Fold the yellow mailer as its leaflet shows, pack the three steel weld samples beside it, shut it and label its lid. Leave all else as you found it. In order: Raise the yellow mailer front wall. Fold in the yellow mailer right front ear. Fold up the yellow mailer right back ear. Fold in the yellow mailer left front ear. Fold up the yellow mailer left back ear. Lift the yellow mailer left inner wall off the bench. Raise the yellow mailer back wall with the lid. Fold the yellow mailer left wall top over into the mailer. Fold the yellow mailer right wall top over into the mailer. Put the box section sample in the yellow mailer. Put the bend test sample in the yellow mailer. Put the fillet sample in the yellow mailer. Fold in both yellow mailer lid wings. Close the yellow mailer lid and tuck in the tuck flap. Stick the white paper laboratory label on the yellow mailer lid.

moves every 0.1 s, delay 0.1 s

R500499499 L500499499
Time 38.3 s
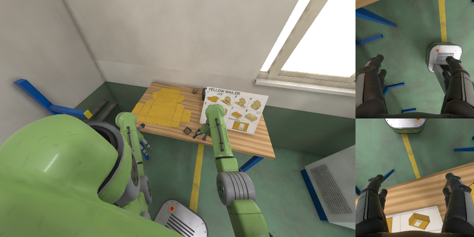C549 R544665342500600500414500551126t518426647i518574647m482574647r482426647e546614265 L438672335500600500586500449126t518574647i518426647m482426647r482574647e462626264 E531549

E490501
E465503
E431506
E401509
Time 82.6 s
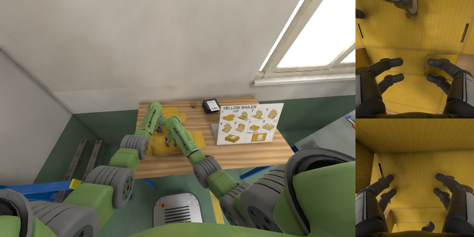C553 R494703344500600501401500488087t518449647i518552646m482551646r482449647e530632276 L474701371517598501402517488044t519530631i518470630m482470631r482533631e455617297 E493553

L493461495
L484462490r500498500
L475476485500500499500e487513479
Ri500499502 L463486479499500498500e482516476
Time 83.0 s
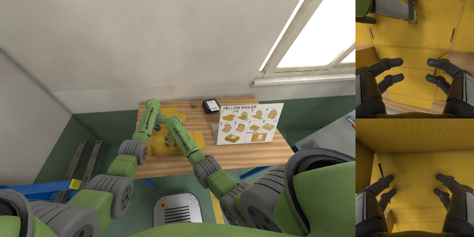C553 R493703344500600501401500488087t518449647i518552646m482551646r482449647e530632276 L470688368517598503402518488044t519530631i518470630m482470631r482531631e452621289 E493553

L453490476499500498500
L449494474499500498500
L450499472499500498500
L451504471
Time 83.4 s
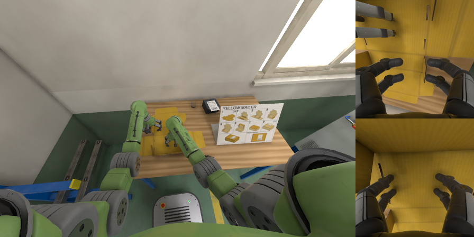C553 R494703344500600501401500488087t518449647i518551647m482551646r482449647e530632276 L451685357520598503403521488044t519530631i518470630m482470631r482530631e444627278 E493553

L452509471
Ri500499501 L454515471
L457520471
L464528474
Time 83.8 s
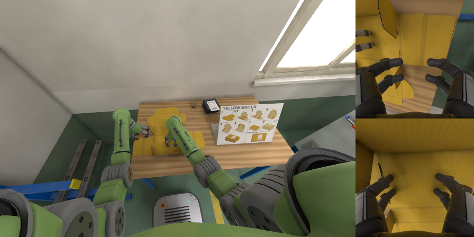C553 R494703344500600501401500488086t518449647i518551647m482551646r482448647e530632276 L434688346521598503403521488044t519530631i518470630m482470631r482530631e439630270 E493553

L471533478
L484523488
Rr500514501 L494509497
hold
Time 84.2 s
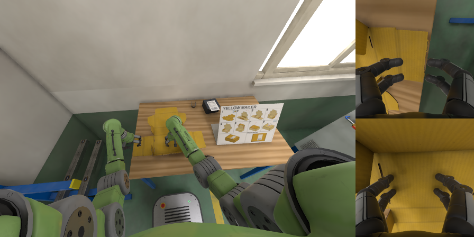C553 R494703344500600501401500488086t518449647i518551646m482551646r482448647e530632276 L422699337521598502403522488044t519530631i518470630m482470631r482530631e437635264 E493553

hold
Ri500499502
L500501501
L500501501
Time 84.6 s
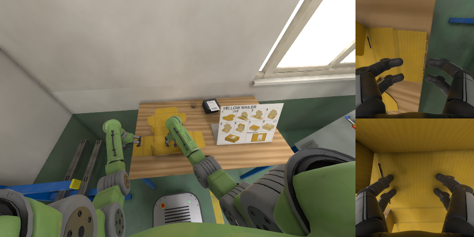C553 R494703344500600501401500488087t518449647i518551646m482551646r482449646e530632276 L422699337521598502403521488044t519530631i518470630m482470631r482530631e437635264 E493553

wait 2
R501512497
R500510497
R494509496i500498501 L495501501
R486509495 L491500499
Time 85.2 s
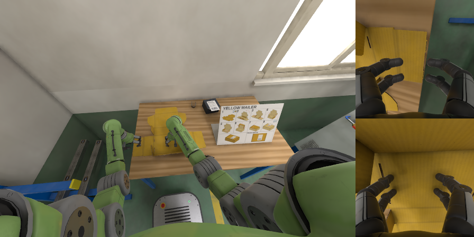C553 R493703343499600500401499488085t518449647i518549647m482551646r482450647e530632276 L421699336521598502403521488044t519530631i518470630m482470631r482530631e436635263 E493553

R482509494r500513501 L488500498
R481509494i500507501 L488500498
R482509494i500511501 L487500498
R483509494i500514500r500511501 L488501498
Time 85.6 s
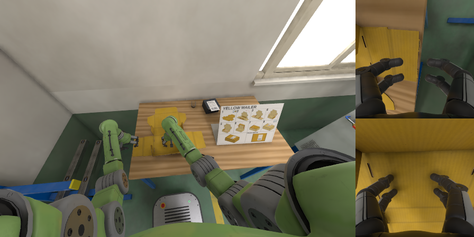C553 R487703342500600500401500487076t518449647i518541647m482551646r482451647e527631277 L417699336521598502403521488044t519530631i518470630m482470631r482530631e435634264 E493553

R490511494i500516500 L488501498
R497513495i500518500r500510501 L489500498
R501514496i500518500r500510501 L493500499
R501516496i500520499r500509501
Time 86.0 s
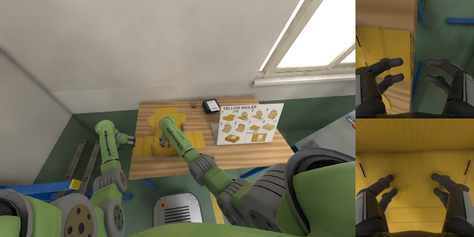C553 R484703342500600501401500487079t518449647i518543647m482551646r482451647e525630278 L412699335521598502403521488044t519530631i518470630m482470631r482530631e433634265 E493553

Ri500521499
Ri500522499r500507501
Ri500520498
Rr500506501
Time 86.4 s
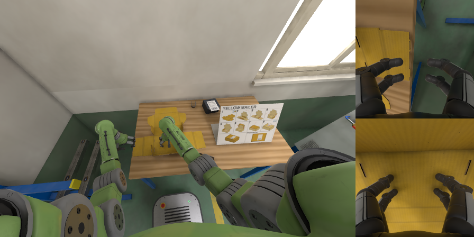C553 R484703343500600501401500488090t518449647i518554646m482551646r482451646e525630278 L412699335521598502403521488044t519530631i518470630m482470631r482530631e433634265 E493553

Ri500512499
Ri500496501r500507502
Ri500488501m500501501
Rt500502500i500487501m500502502
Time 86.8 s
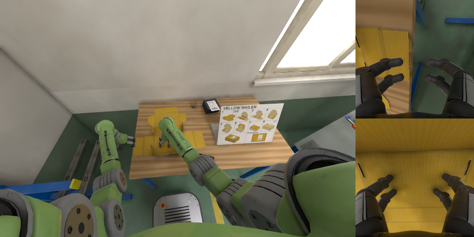C553 R484703343500600502401500488099t518447646i518562646m482550645r482449646e525630278 L412699335521598502403521488044t519530631i518470630m482470631r482530631e433634265 E493553

Ri500487501
Rt500503500i500489501
Ri500490501
Rt500503500i500491501m500504501r500508502
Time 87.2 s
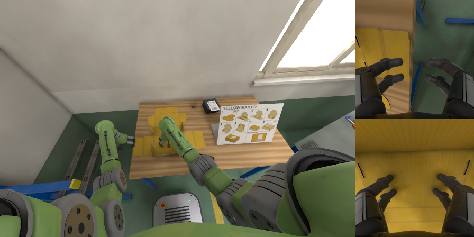C553 R483703343499600502401500488089t518448646i518553646m482549646r482449646e525630278 L412699335521598502403521488044t519530631i518470630m482470631r482530631e433634265 E493553

R511511497i500492501 L509504502
R526503498i500492501m500505501 L526510504
R532504499t500499500 L532514505
R524512499m500499500r500496502 L523514503
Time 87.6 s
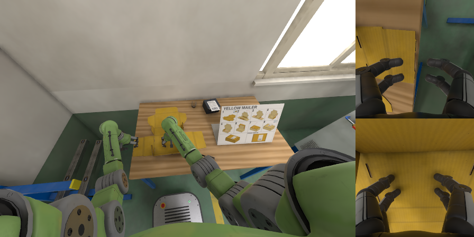C553 R491702342500600501401500487080t518451646i518546647m482554647r482464647e530631275 L421702336521598502403521488044t519530631i518470630m482470631r482530631e437635263 E493553

R514516498i500503500m500498499r500489501 L511510499
R509516496i500503500m500497499r500484502 L504505499501500500500
Rm500497499r500478502
Ri500501501m500499500r500474502
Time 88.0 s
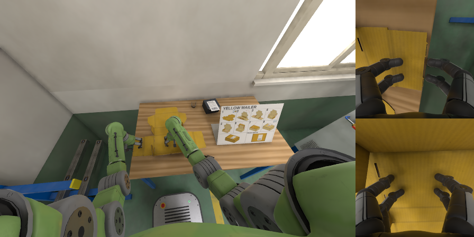C553 R493703344499600501401499487084t518450646i518550646m482551646r482468646e530632276 L423705337521598503403521488044t519530631i518470630m482470631r482530631e438636264 E493553

Rt500499500r500470501
Ri500502501r500466500
Rt500499501r500463499
Ri500503501r500460498
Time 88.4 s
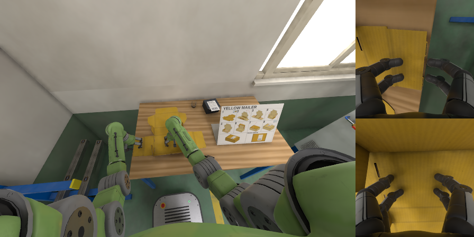C553 R493703344499600501401499487084t518449646i518549646m482551647r482465646e531632276 L423705337521598503403521488044t519530631i518470630m482470631r482530631e438636264 E493553

Rr500460496
Ri500503501r500464495
Rt500500499i500503501
Rr500512502
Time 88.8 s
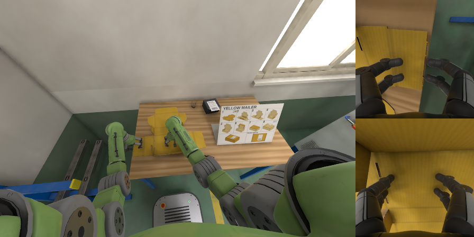C553 R493703343499600500401499487086t518450647i518552646m482553646r482424642e530632276 L423705337521598503403521488044t519530631i518470630m482470631r482530631e437636264 E493553

Rr500523504
Rt500498501r500523504 L501499499
Ri500500501m500497500
Rt500497501r500511501
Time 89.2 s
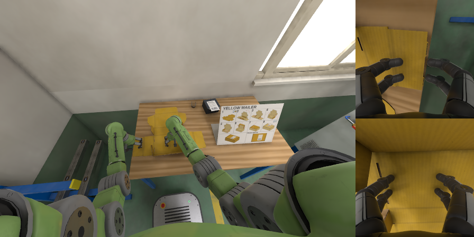C553 R493703343499600500401499487086t518451646i518553646m482553646r482441645e530632277 L423705336521598503403521488044t519530631i518470630m482470631r482530631e437636263 E493553

Ri500499501m500496501r500511501
Rt500496501m500496501r500511501
Ri500498501r500511501
Rr500511502 L502501501
Rt500495501r500511502 L503502502
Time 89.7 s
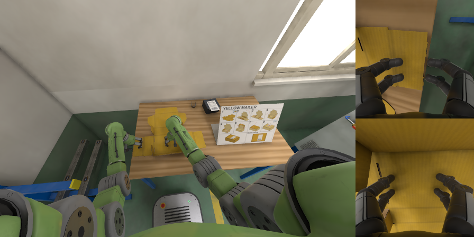C553 R493703344499600500401499487086t518451646i518552646m482552646r482446646e530632277 L423705336521598503403521488044t519530631i518470630m482470631r482530631e437636263 E493553

L504503502
Ri500498501m500496501r500511501 L504504501
Rt501494500 L503504501
L503503501
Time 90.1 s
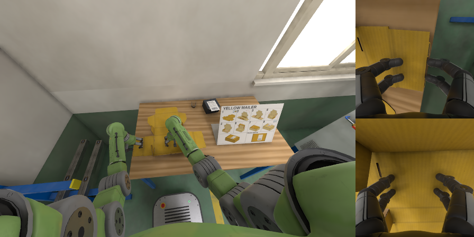C553 R493703344500600500401500487086t518450647i518552646m482551647r482447646e530632276 L424706337521598503403521488044t519530631i518470630m482470631r482530631e438636264 E493553

Ri500497502r500511501 L504503501
Rt500494499 L506503501
Ri500497501r500511501 L507503501
Rt500497499r500511501 L508503501
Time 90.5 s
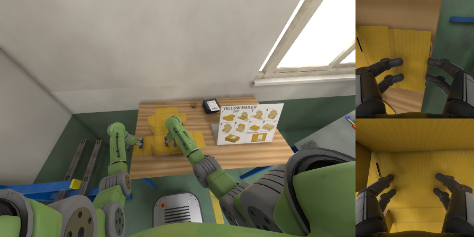C553 R493703344499600501401499487091t519446647i518552647m482551647r482448646e530632276 L425706337520598503403520488045t519532630i518470630m482470631r482531631e438636264 E493553

Rt500503500 L508502501t499497500r500498500
Rt500504500m500497500 L507501501
Ri500496501 L506499501t499494500r500495499
Rt500502500r500512502 L507496502
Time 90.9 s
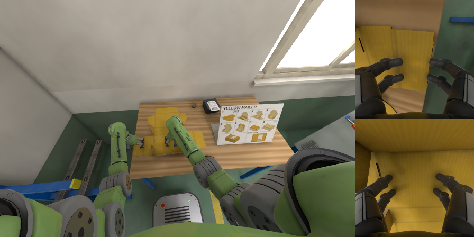C553 R493703344499600501401499487089t519447646i518552647m482550647r482448646e531632276 L426706337520598503403520488048t518534631i518470630m482470631r482534631e439636263 E493553

L508492502t500492499r500494499
L509489502t500490498r500492499
Ri500496501 L510488503t500489497r500491498
Rm500498500r500513502 L511488503t501488497r500490498
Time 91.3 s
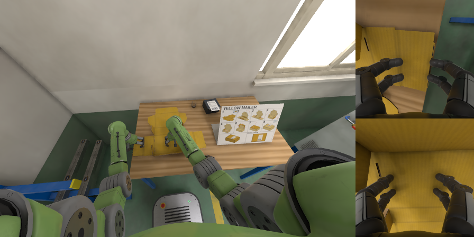C553 R494703344499600501401499487087t519449646i518551646m482550647r482448646e531632276 L427702337520598503403520488049t518535633i518470630m482470631r482534632e440635263 E493553

L513487503t501487496r500490497
Rm500499500r500514502 L514487503r500490497
L516489502t500488496
Ri500497502m500500501r500515502 L517490502t500489497
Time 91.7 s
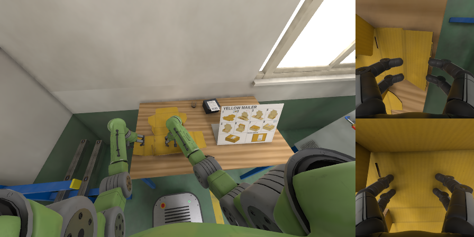C553 R494703344499600501401499487086t519449646i518551646m482549647r482447646e531632276 L429696338519598503403519488046t518532631i518470630m482470631r482531630e440634263 E493553

Rm500501500 L519493503t500491498e504501500
Rr500515502 L516494502t500494499r500498501e503501500
L501491500t500497501r500501503e499499501
L483488500t500505502r500505502e494496503
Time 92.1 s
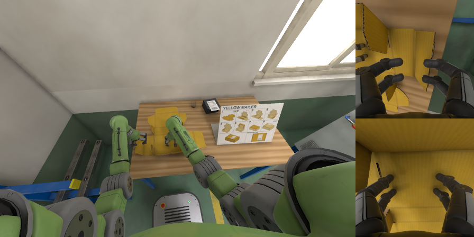C553 R493702344499600501401499487088t519449646i518553647m482550647r482450647e530632276 L434691338520598503403520488035t518521628i518470630m482470631r482524628e441634262 E493553

Ri500494501 L469500498500500498500t500508503r500506502e488498504
Ri500493501e501503499 L464517496500500496500r500505501e485502505
Ri500493501m500501500 L473532496500500494500t500504501
Ri500493501 L488537499501500494500t500502500
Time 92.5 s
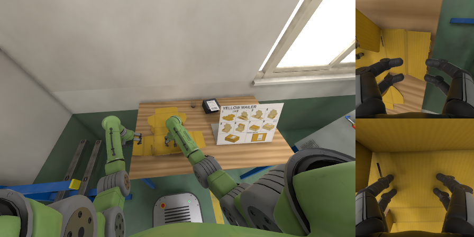C553 R493702344500600501401500487088t519449646i518553647m482550647r482449647e530631276 L422693336524597503404525488042t518529631i518470630m482470631r482529631e435634264 E493553

Ri500493501r500513501 L504531501501500494500
L516518504501500494500
Rr500514501 L526508507501499496500
L532503509
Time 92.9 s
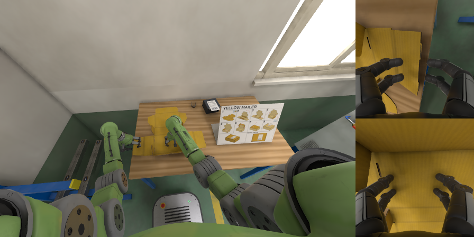C553 R493702344500600501401500487087t519449646i518552646m482551647r482448647e530631276 L424703337533594503406533488044t518530630i518470630m482470631r482529631e435635265 E493553

L533501511
Ri500493501 L529499510
L522492508
L516483504
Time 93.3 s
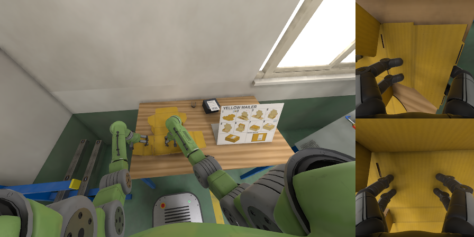C553 R493702344500600501401500487087t519449646i518552646m482551647r482449647e530631276 L436704340534594504407534487044t518530631i518470630m482470631r482530631e438635265 E493553

Ri500492501 L518476504
Rr500515501 L521473504t500497499
Ri500493502 L527474505500501501500t500496499r500497499
Rr500516501 L531479505499501502500r500496499
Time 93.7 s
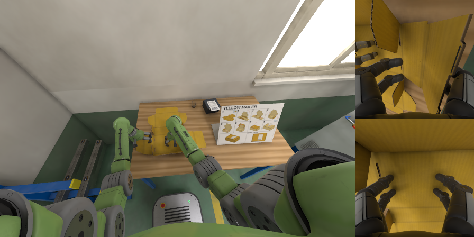C553 R493702344500600501401500488087t519449646i518551646m482551646r482448646e530631276 L444693342533594505407533488046t518532630i518470630m482470631r482532631e442633264 E493553

L535486505499500502500
Ri500492502 L534491505499500503500
L524495503t500499502
L510495502r500501500
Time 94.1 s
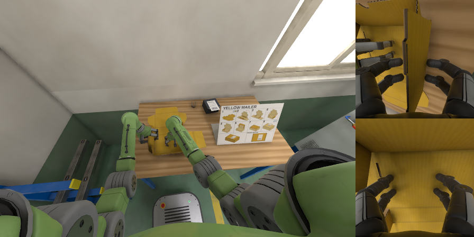C553 R493702344499600501401499487088t519449646i518552647m482551647r482449646e530631276 L457687344528596504405529488042t518528629i518470630m482470631r482529630e446632265 E493553

L500485501499500501500t500500502
Ri500490501 L494474502499500504500t500500501
L490465509499500506500
Rr500515502 L488464520499500508500t500499499m500501499
